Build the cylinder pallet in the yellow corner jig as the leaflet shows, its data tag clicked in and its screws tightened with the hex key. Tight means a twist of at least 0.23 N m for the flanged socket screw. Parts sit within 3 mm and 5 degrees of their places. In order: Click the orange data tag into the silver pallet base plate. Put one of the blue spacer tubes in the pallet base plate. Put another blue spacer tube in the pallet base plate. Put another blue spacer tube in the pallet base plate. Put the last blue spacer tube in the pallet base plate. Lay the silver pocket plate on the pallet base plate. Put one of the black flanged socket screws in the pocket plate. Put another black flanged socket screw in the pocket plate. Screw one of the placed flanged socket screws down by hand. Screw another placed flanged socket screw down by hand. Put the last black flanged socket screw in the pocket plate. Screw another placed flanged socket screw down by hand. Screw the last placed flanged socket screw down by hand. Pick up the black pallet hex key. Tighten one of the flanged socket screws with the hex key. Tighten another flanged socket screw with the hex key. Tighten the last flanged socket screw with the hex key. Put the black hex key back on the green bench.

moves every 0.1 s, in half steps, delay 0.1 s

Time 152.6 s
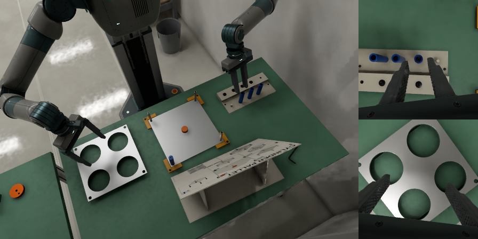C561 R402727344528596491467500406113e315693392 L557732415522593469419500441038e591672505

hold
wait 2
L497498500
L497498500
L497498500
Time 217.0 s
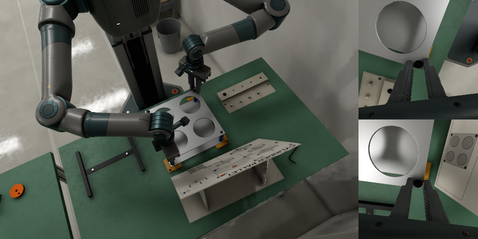C561 R477731337500600500552500415022e393662352 L504732417500600500414500551022e579661455

R498498501500368500500 L500498503500368500500
R498498501500366500500 L498498501499366498500
R498496501500366500500 L497500502499366498500
R497498502501366502500 L498498501499366498500e495528507
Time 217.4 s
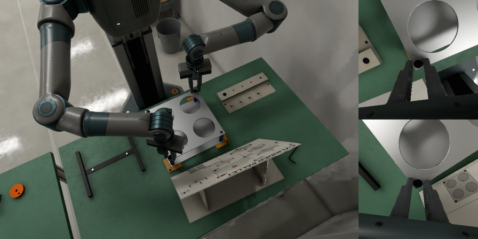C561 R477731337500600500598500480022e393659351 L504731417500600500404500473022e579667456

R497498502501368502500 L498500501500368500500
R498498501500368500500 L500498503500368500500
R498498501500374500500 L498498501500376500500
R498498501500412500500 L498498501500412500500
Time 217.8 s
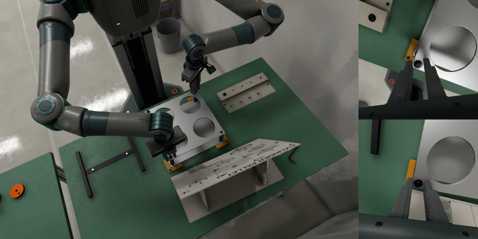C561 R477731337500600500582500557022e393657350 L504731417500600500454500411022e578672458

R497498502500456500500
hold
R500498503500498500500
hold
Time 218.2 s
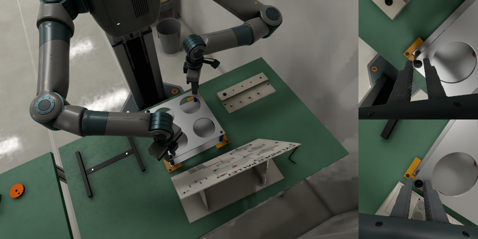C561 R477731337500600500562500578022e393655350 L504731417500600500481500402022e577675458

R500498503500500500478 L500498503499500498478
hold
hold
L498498501
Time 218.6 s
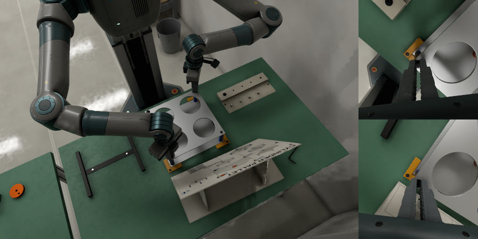C561 R477731337500600500562500578008e393655350 L504731417500600500481500402008e577675458

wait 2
R498498501500546500500 L498498501500546500500e503482495
R498498501500590500500 L498498501500590500500
R498498501500622500500 L498498501500624500500
R498498501500630500500 L498498501500630500500
